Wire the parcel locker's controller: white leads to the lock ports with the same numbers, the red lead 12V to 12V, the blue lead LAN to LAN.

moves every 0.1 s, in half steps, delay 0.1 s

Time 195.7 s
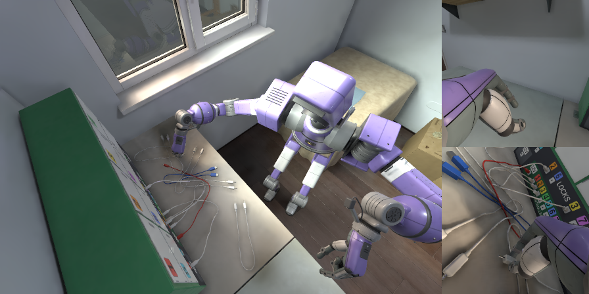C557 R428743399471596504487500401000t512536624i518556626m507544563r490542556e502718458 L563675263440579490509519598013t515473624i515433625m506456574r490460566e665672288

R519486511500530500500
R522500511500532500500
R523510511500534500500
R518518509500530500500
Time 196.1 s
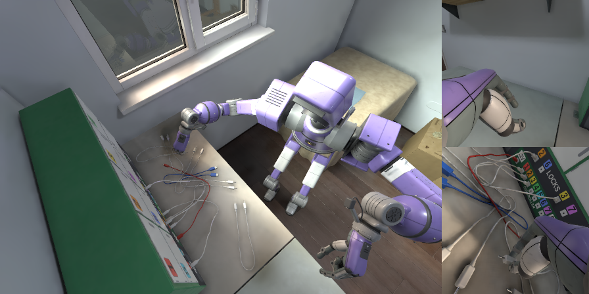C557 R433741401473596511462500408000t512536624i518556626m507544563r490542556e508721460 L563675263440579490509519598013t515473624i515433625m506456574r490460566e665672288

R510524506500524500500
R504524503502516499500
R502520499502510499500
R501512497
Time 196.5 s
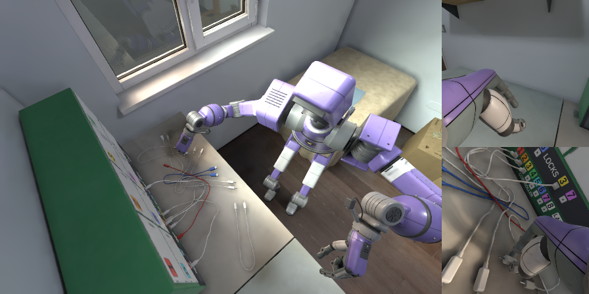C557 R434746402475596515450500413000t511536624i518556626m507544563r490542556e511724459 L563675263440579490509519598013t515473624i515433625m506456574r490460566e665672288

R500504500500502500500
hold
hold
R500500500498500496500t506520493i501479491m500501499r500501499
